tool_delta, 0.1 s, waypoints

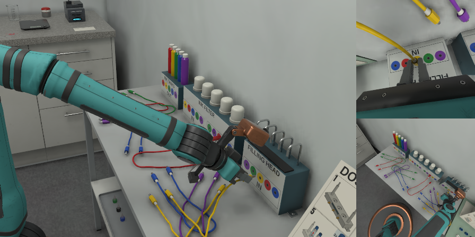R 200 630 859, 70 65 31, -39 -2 92, 13. Camera 710, 1 46 89, 100 -2 0

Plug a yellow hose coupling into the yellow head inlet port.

R497499523493500508487
